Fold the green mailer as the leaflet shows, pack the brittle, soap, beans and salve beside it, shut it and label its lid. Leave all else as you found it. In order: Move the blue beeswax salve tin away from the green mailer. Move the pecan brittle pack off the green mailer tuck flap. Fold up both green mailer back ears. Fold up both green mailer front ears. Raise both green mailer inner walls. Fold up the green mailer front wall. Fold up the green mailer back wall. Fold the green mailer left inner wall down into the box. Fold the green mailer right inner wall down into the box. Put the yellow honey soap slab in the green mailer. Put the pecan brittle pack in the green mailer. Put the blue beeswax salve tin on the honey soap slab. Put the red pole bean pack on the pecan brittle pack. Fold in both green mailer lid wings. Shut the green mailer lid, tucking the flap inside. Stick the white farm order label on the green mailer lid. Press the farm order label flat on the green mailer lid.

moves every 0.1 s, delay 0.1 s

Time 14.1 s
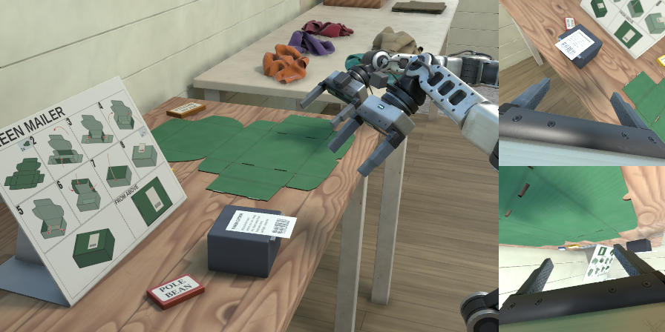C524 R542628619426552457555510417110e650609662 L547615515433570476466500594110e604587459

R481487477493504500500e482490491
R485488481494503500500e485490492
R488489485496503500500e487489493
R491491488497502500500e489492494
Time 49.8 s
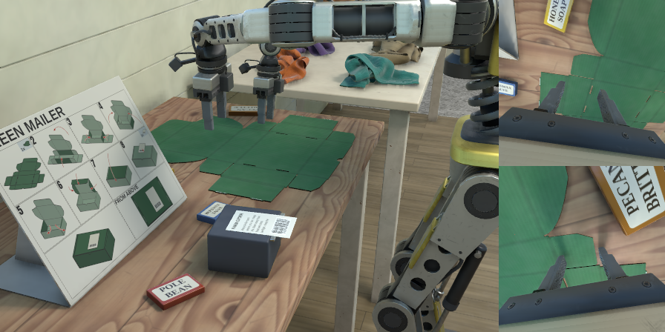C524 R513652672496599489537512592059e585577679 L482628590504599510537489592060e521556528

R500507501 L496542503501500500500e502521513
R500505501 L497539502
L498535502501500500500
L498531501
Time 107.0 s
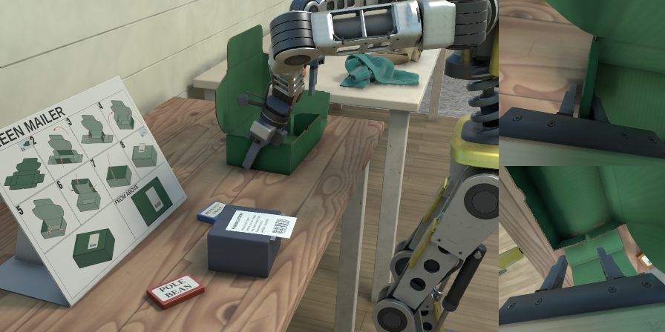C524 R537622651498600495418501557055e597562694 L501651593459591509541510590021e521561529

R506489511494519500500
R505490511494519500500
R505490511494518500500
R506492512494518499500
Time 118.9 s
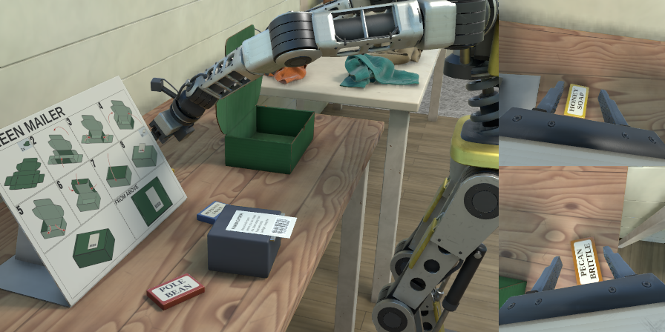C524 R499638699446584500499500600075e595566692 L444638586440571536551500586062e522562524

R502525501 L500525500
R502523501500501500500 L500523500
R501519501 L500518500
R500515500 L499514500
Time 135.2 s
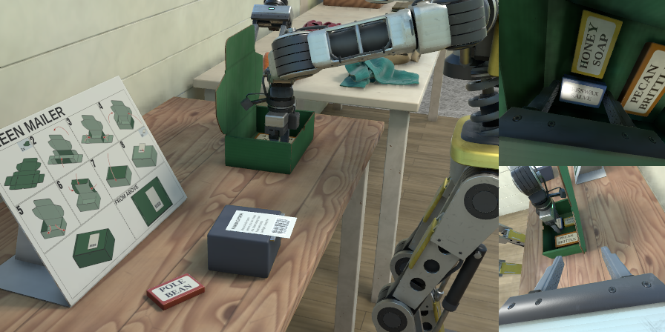C524 R512599677479571433405501531068e592559692 L521653606500600500531500595078e524570540

L500499500
L500492500
L500482500
L500469500
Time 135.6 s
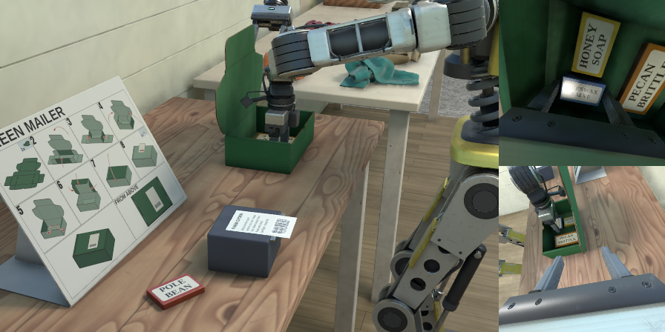C524 R512599677479571433405502531068e592559692 L521649606500600500531500595078e523569539

L500459501e495477495
L500452500e495473493
L499449498e496472491
L495453487499495501500e497474482
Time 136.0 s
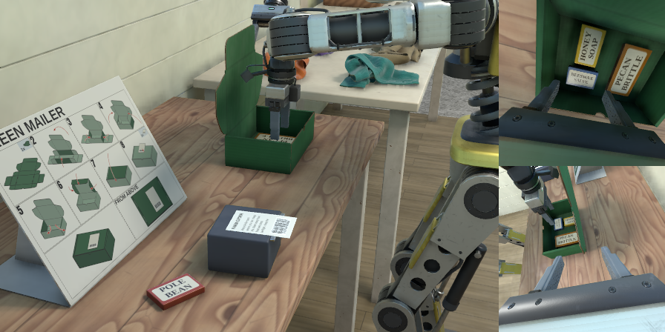C524 R512599677479571433405502531068e592558692 L520630606500600500531500595078e521558536

L491461473499490503500e497476473
L487478460499489503500e500485461
L484493451499491503500e503494454
L482501447499492502500e507498451
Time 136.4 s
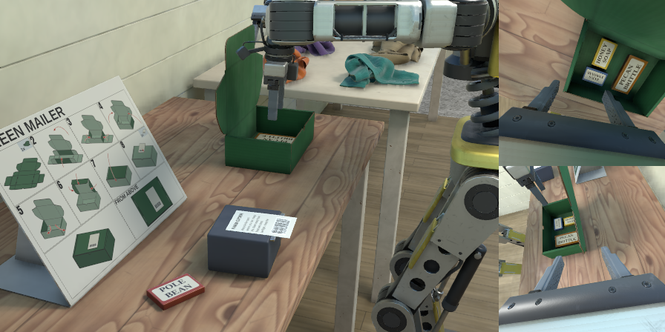C524 R512599677479571433405502531068e592559692 L515619591495600499517502598078e521551520

L483505447499493502500e510500454
L482505448499494502500e513500456
L482504448500494502500e516499457
L482503448500494502500
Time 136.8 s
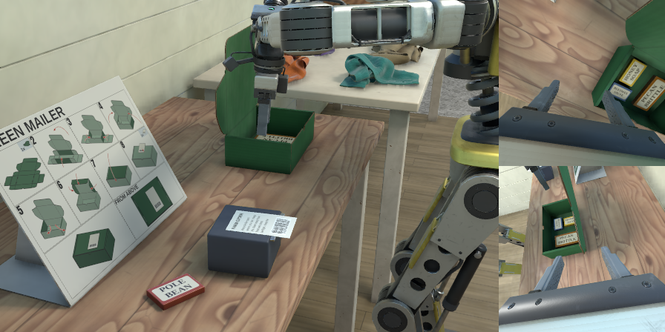C524 R512599677479571433405502531068e592559692 L507621568492600498508503600078e527551501

L482503447499493502500
L482503447499493502500
L482502448499493502500
L482501448499493502500
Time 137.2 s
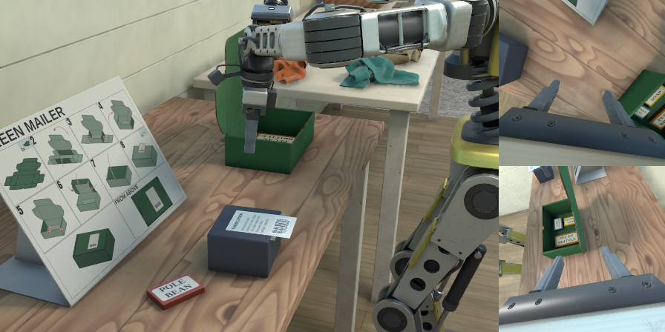C524 R512599677479571433405502531068e592559692 L500622546490599497497503600078e536552485

L481500448499493503500
L481500448499493503500e522499476
L481500448499492503500e521498479
L481500448499492503500e519499483
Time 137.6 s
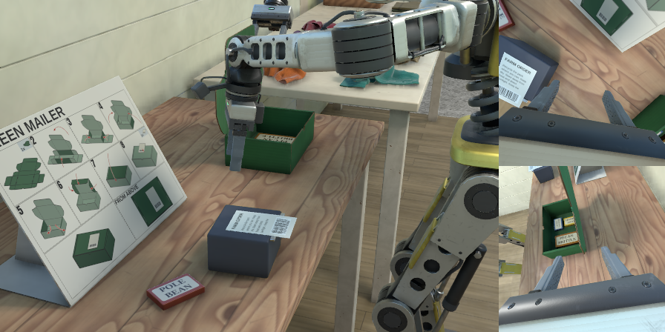C524 R512599677479571433405501531068e592559692 L491622524486599494487504599078e546552474

L481500447499491503500
L481501447499490503500
L481502448499490503500
L481505448499489504500
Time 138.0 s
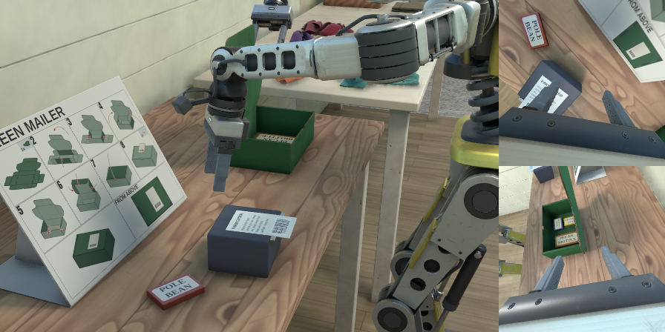C524 R512599677479571433405502531068e592559692 L483622501483598491473504596078e552552469

L481507448499488504500
L482511449499486504500
L483515450499485505500
L484521451499484506500
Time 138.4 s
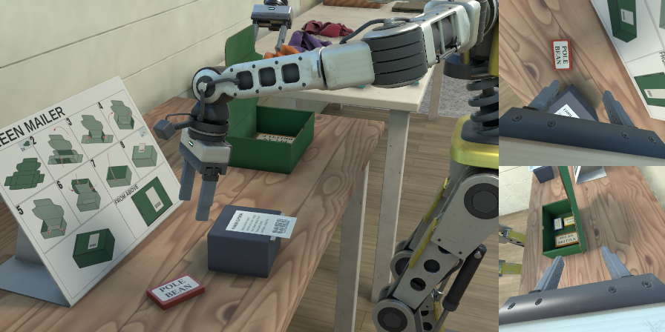C524 R512599677479571433405502531068e592559692 L475627479480597487454503589078e553554468

L486524454498484506500
L489522464498487505500
L492516476499491503500e492502506
L496508488500495502500
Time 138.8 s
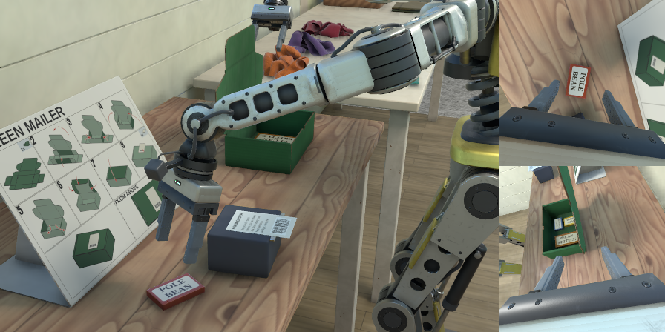C524 R512599677479571433405501531068e592559692 L471636464477595481438501578078e550556471

L498502496
hold
hold
hold
hold
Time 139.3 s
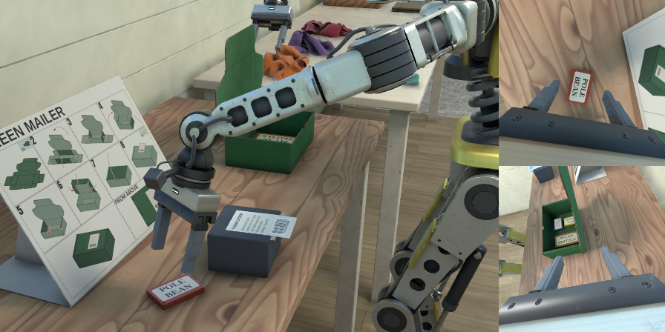C524 R512599677479571433405502531068e592559692 L470637463476595481437500577078e550556471

L500500501
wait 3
L500508501500500500489
L500517500
L501524500
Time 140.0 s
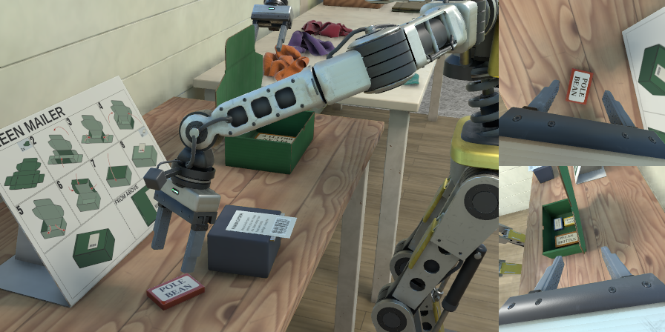C524 R512599677479571433405501531068e592559692 L470639463476595481437500577067e549557472

L501525499
L501522500
L500518500
L500515500
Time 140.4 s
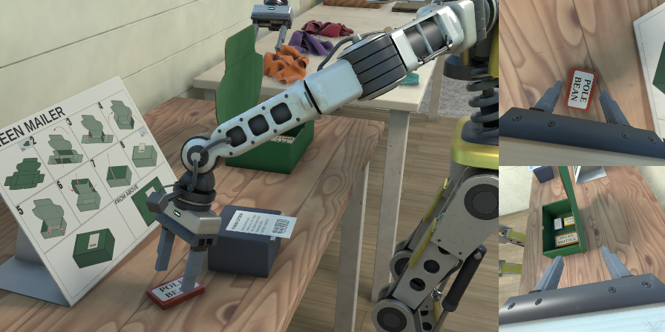C524 R512599677479571433405502531068e592559692 L471648463476595481437500577067e546560475

L500513500
L500507500
hold
hold
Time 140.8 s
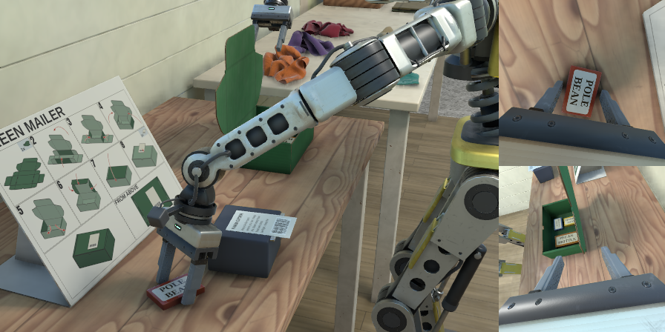C524 R512599677479571433405502531068e592559692 L470653463476595481437500577067e545562476

L500500500
L500500500500500500484
hold
hold
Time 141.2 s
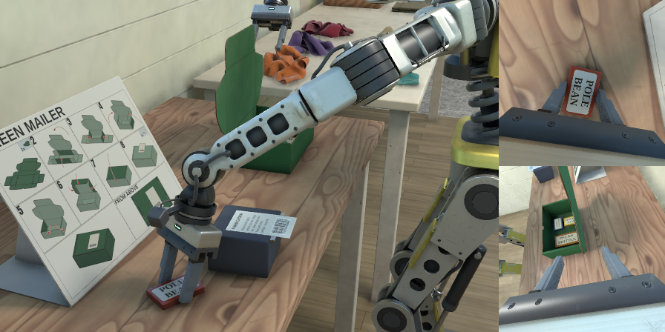C524 R512599677479571433405502531068e592559692 L471653463476595481437500577053e545562476

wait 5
L500500499
hold
hold
hold
L500489500
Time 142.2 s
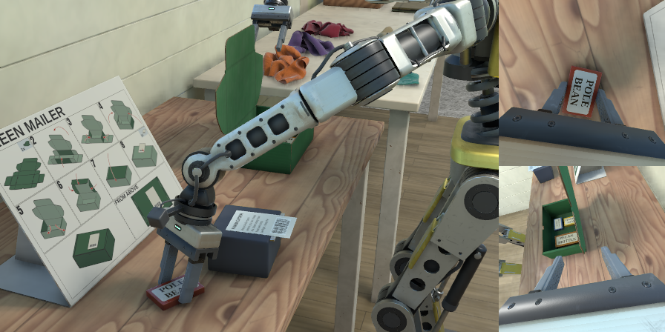C524 R512599677479571433405502531068e592559692 L470653463476595481437500577053e545562476

L500476502500499500500
L498461507500497500500
L497453513500494500500
L499453523500492500500
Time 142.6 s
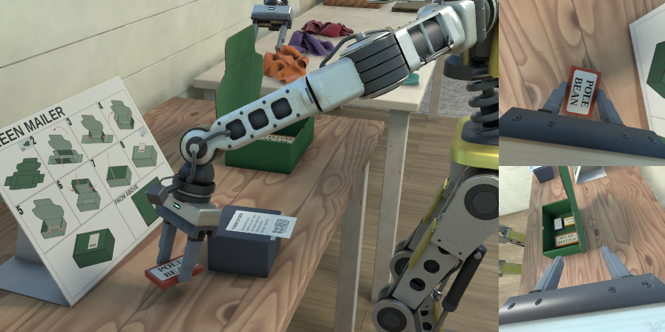C524 R512599677479571433405502531068e592559692 L470638465477595479433500574053e549557472

L503459533500491500500e502486496
L508471543500492500500
L512482549500493499500
L515492552500494499500
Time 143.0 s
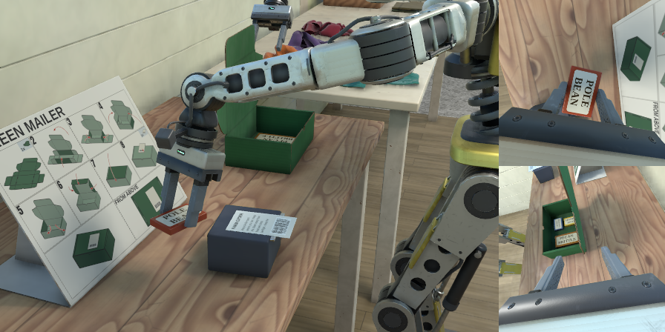C524 R512599677479571433405502531068e592559692 L473625482480595477425500566053e549553471

L516497553500495500500
L518501553500495500500
L519502553500496500500
L519503553500496500500e483498515
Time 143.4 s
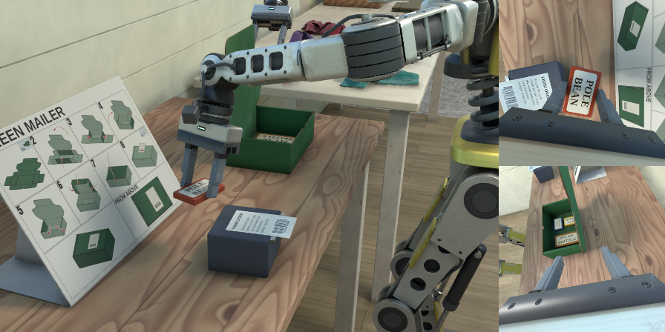C524 R512599677479571433405502531068e592559692 L481624505481595475421500561053e545553475

L519503552501496499500e481497518
L519502552501496499500e480498521
L520502552500497500500e479501525
L521501552500497500500e479501527
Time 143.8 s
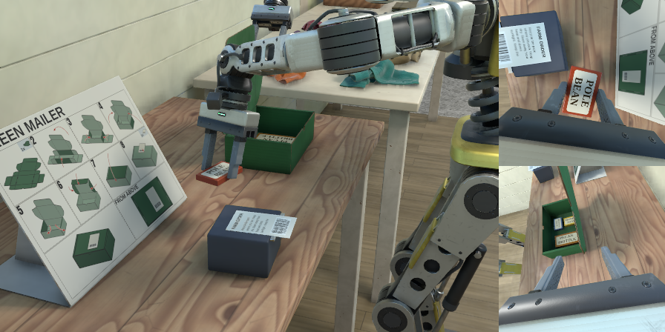C524 R512599677479571433405502531068e592559692 L489625527482595474417500556053e537552484

L521501552500496500500e479501530
L521499552501496500500e480501532
L521498551501497500500e481501535
L521496551500497499500
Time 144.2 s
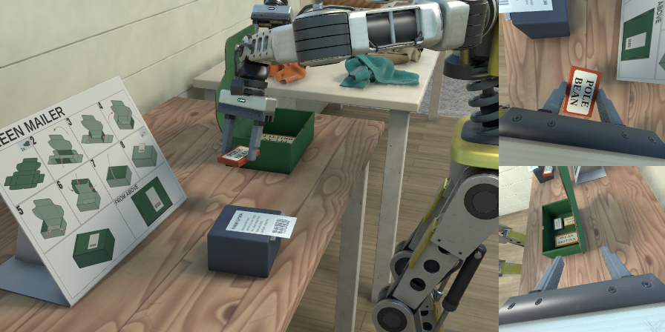C524 R512599677479571433405502531068e592559692 L498625549484595474415500552053e528553498

L521495552500497500500
L521494552500496500500
L520493551500496500500e489501544
L519492551500496500500e491497547
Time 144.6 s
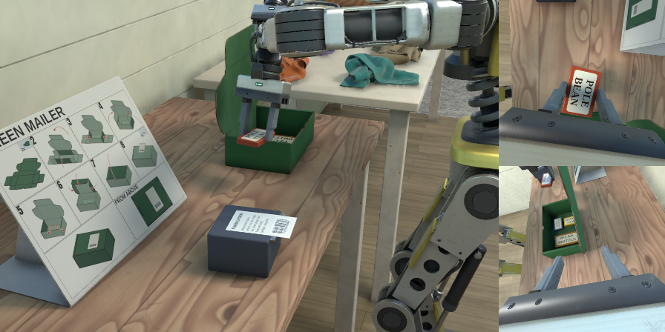C524 R512599677479571433405502531068e592558692 L507622571485595472412500547053e522554516

Re500500500 L519492552501497500500
L518492552500497500500
R500498500500500501500 L516491553501496500500
L515496552500495500500
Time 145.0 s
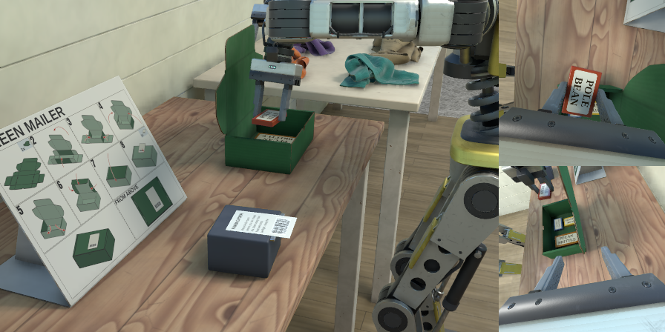C524 R512599677479571433405501531068e593558692 L515619593487595472409500542053e521553538

L513497554500495500500
L510502554500496500500
L507508554501496500500
L505514552501496500500
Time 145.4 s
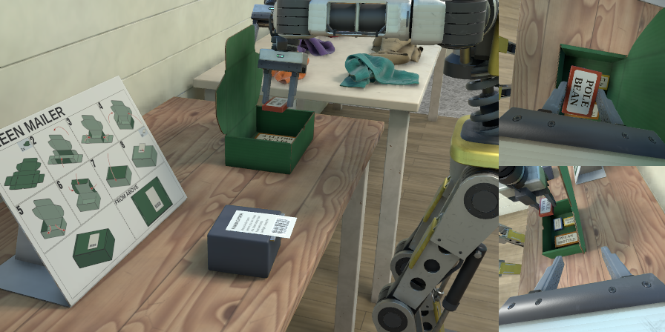C524 R512599677479571433405501531068e593558692 L520620616489595471407501536053e528556561

L502518549501496500500
L500526535500497501500
L499534520500498501500
L497540508
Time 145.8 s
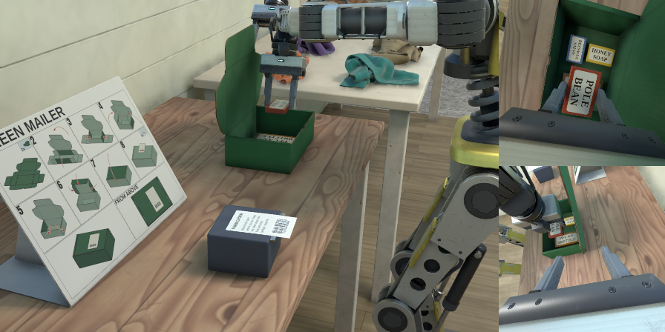C524 R512599677479571433405501531068e593558692 L521630632491595470405501531053e541564579

L496541503
L497534501
L499525500
L499518500
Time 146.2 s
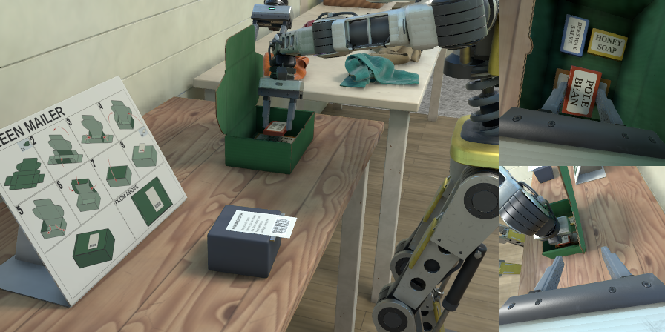C524 R512599677479571433405501531068e593558692 L520645632491595470405500531053e548572583

L499513500
L500507500
hold
hold
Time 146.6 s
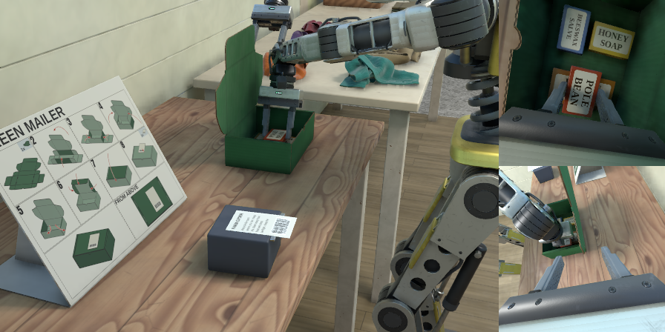C524 R512599677479571433405501531068e593558692 L520648632490595470405500531053e550574585

L500500500500500500507
hold
hold
hold
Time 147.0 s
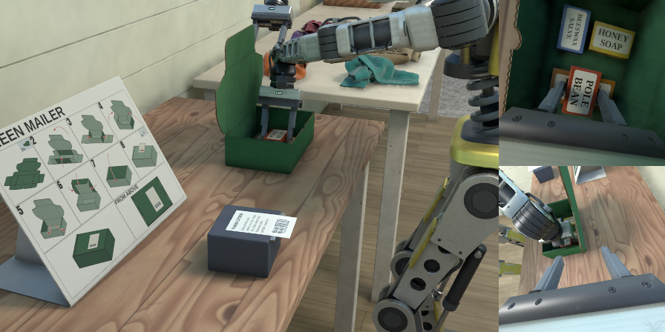C524 R512599677479571433405501531068e593559692 L520648632490595470405500531060e550574585

L500499500
L500492500
L500483500e487488493
L500470500e481480490
L501461499e480476487
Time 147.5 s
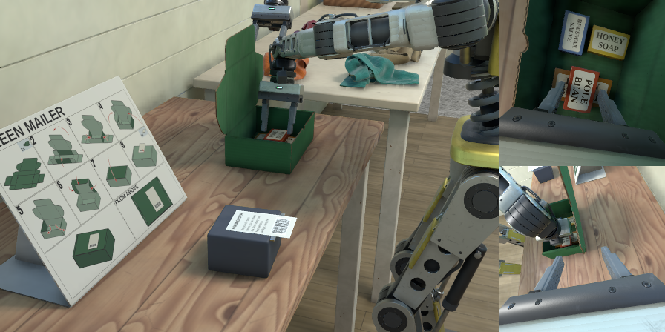C524 R512599677479571433405501531068e593559692 L520641632490595470405500531060e545569582

L500456497501504500500e477474483
L499458495501510500500e479474481
L498468493502515500500e480479479
L497480492502517500500e483485479
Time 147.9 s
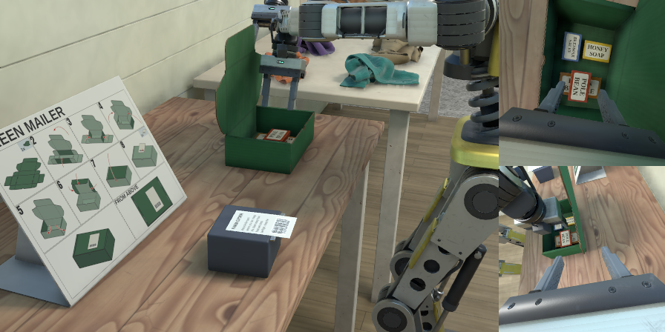C524 R512599677479571433405501531068e593559692 L520624630486596474410498543060e536559574

L496488492502519500500e486489481
L495490492502519500500
L496492492502519500500
L496493492502519500500
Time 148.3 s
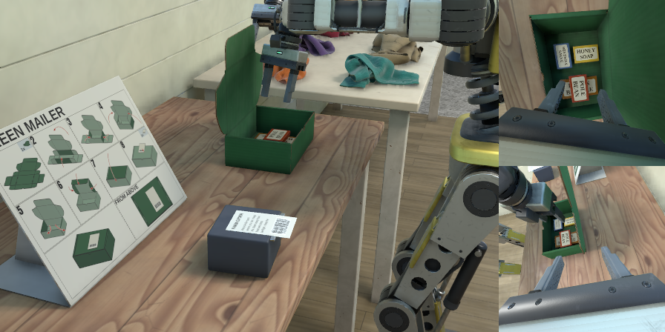C524 R512599677479571433405501531068e593558692 L518620627480596482425497566060e530555566

L496491493502519500500
L496491492503519500500
L496492492503519501500
L496492492502519501500
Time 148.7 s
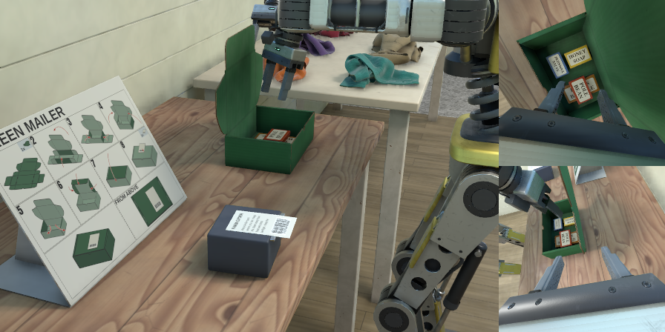C524 R512599677479571433405501531068e593558692 L516616624475597492447493585060e526552557

Re500500501 L497491492502519500500e493491480
L497491492502519500500e494490480
R500500500 L497491492502519500500
L497491493503519500500
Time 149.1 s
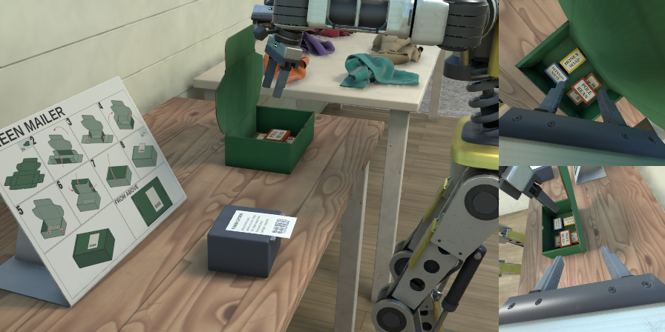C524 R512599677479571433405501531068e593558692 L515612620474596503473490596060e523549548

L497491493503519500500
L497492492502519500500
L498491492502519501500
L498491492502519501500
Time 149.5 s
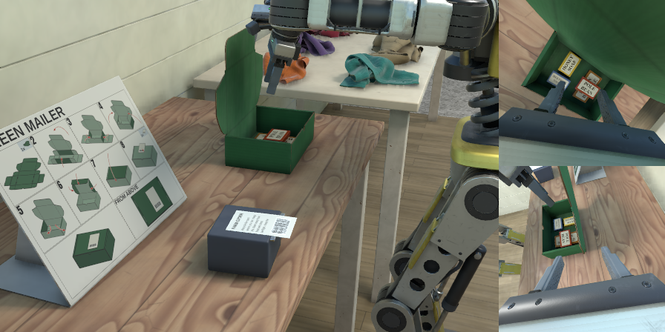C524 R512599677479571433405501531068e593558692 L514609617476596514501486599060e522548538

L498491492502519500500
L498492492502519500500
L498492492503519500500e500496480
L498492492503519500500
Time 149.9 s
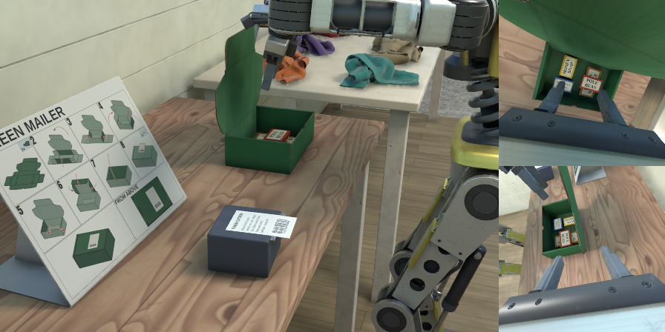C524 R512599677479571433405501531068e593558692 L513605614480595523529483594060e521547529

L498491492503519500500
L498491492502519500500
L498491491502519501500
L498491492502519501500
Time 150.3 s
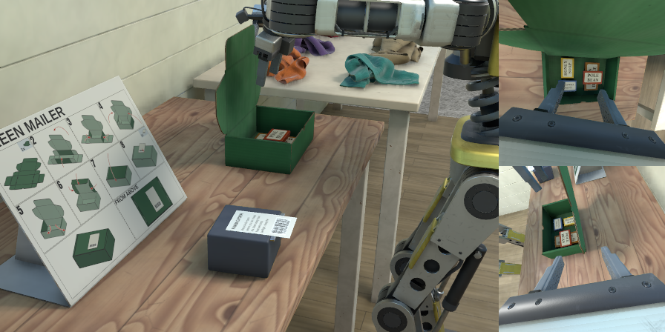C524 R512599677479571433405501531068e593558692 L512601610488594532554480582060e522547521

L499492492502519500500
L499491492502519500500
L499491491503519500500
L499491491503519501500
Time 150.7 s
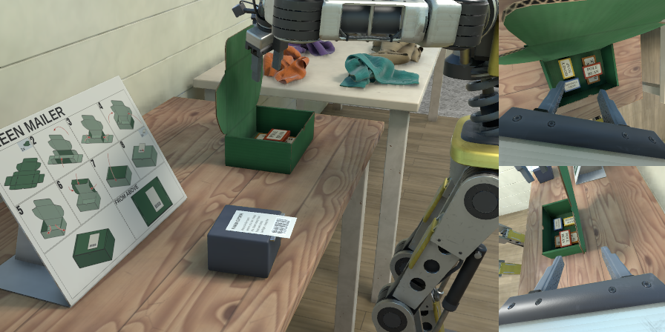C524 R512599677479571433405501531068e593558692 L511597607497593537575477563060e523548515

L498491490502519501500
L498490491503519501500
L498490491504519501500
L497488491504519502500e503499490
